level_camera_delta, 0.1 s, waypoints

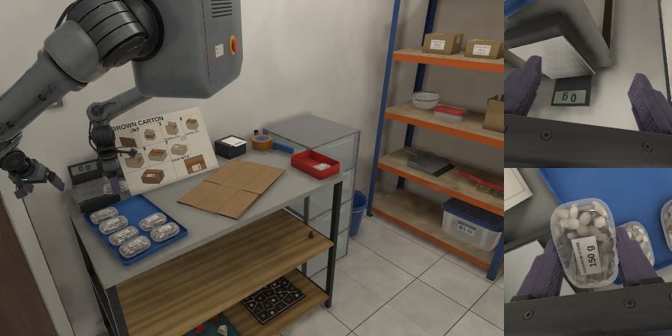R -537 624 1137, 1 100 0, 40 -1 -92, 55. L -723 552 1023, -3 82 57, -100 0 -5, 94. Base. Camera 714, -2 44 90, 100 3 0

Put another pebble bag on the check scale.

R431500546500530501485 L500500500501500502500 B500500500
